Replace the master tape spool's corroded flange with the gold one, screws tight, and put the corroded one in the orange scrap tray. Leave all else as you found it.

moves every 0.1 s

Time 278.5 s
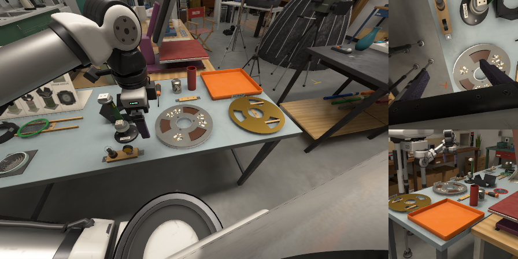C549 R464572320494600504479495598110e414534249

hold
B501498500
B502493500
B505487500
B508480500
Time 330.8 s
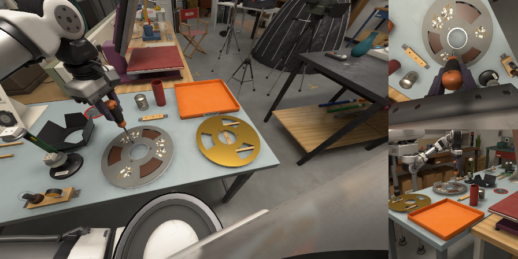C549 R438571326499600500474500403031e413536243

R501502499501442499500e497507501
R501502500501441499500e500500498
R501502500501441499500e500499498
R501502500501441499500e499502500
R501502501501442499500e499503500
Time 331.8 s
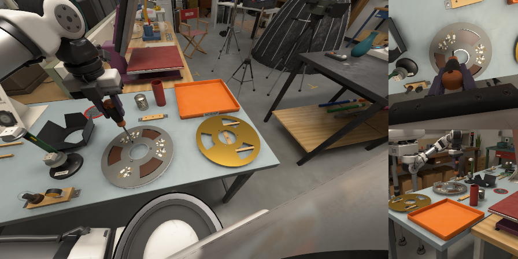C549 R439571325500600499597500522031e413536243

R500502501501442500500e497505501
R500501501501442500500e500500499
R500501502501442500500e501499499
R500501501501441500500e500501500
R500500502501441500500e500500501
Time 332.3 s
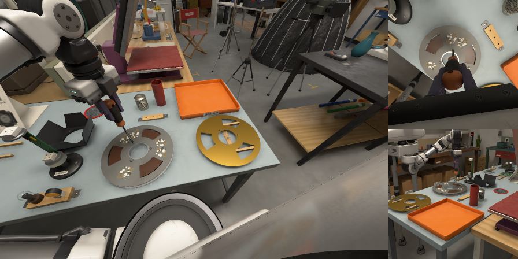C549 R439571325501600500521500598031e413537243

R500500501501441500500e500500500
R500500501500446500500e501498500
R500500501500465500500
R500500501500486500500
R500500500
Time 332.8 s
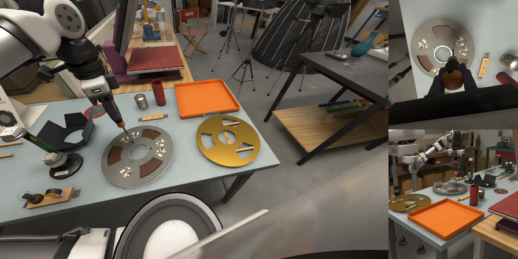C549 R439571326500600500451500587031e414535243

hold
R500499500
R500495500
R501491499500501500500
R507493495500507500500
R514497490500514500500
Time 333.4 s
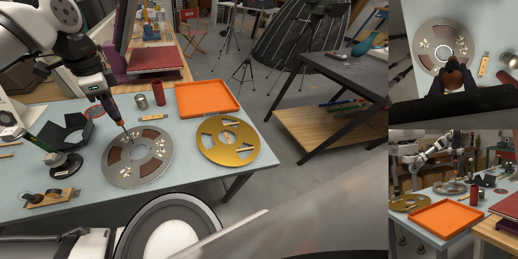C549 R440568325500600500454500589031e414535243

R519499486500518500500e495509498
R521500485500520500500e495510499
R522500485500520500500e496509501
R521500486500523500500e495511503
R513500491500535500500e493515508
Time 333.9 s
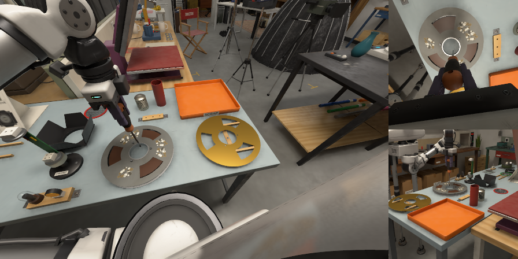C549 R450568319500600500483500599031e412540242

R505501496499547500500e496508505
R500501499499554500500e499502502
R499500499500556501500e501498499
R499500499500556501500e500500499
R499500499500556500500e501498498
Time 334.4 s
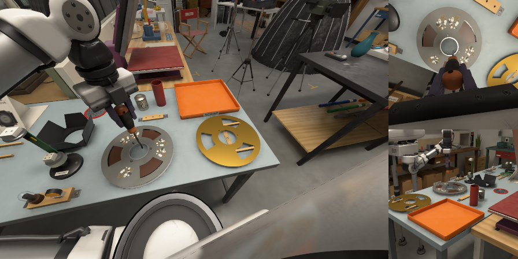C549 R452569317500600500572500570031e411542243

R500500500500556500500e500500499
R499500500500556500500e499502501
R499500500500557500500e500502501
R499500500500557500500e501498498
R499500500500556501500e501498498
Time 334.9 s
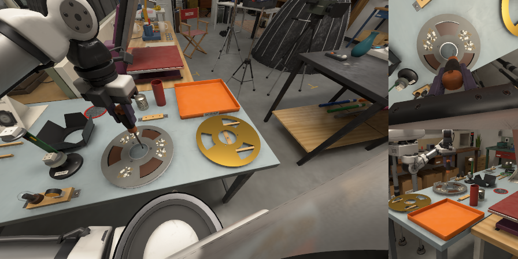C549 R451569317500600500597500478031e411542243

R499500500500556501500e499501501
R499500501500557500500e500500500
R500500501500557500500e501499500
R500500500500556501500e501498499
R500500500500556501500e500500501
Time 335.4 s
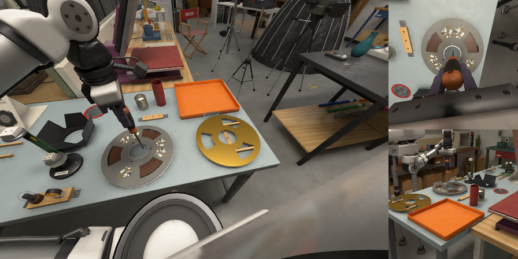C549 R451569317500600500534500406031e411542243

R500500501499556500500e499502502
R500500501499557500500e499503504
R500500501500557500500e500501501
R500500501500556501500e501496498
R501500500500556501500e501497498
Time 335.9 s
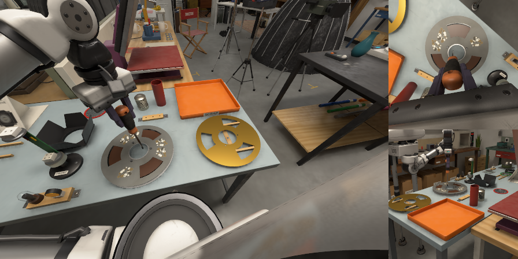C549 R451569317500600500439500420031e411542243

R501500500500557500500e500501501
R501500500500557500500e498505503
R500500501500553500500e497506505
R500500500500534501500
Re500501501
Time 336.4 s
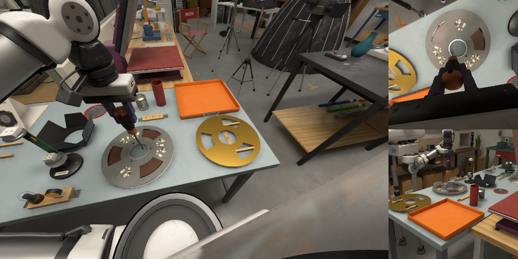C549 R451569317500600500400500494031e410544245

R501500500500502500500
hold
R501500501
R506501503500500500500
R512501505
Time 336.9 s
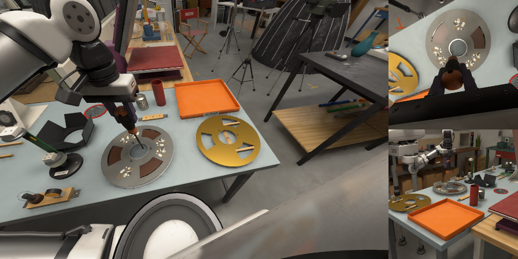C549 R452569318500600500400500498031e410544245

R516502506
R515502505
R509503503
R503503501500499500500
R500505500500494500500
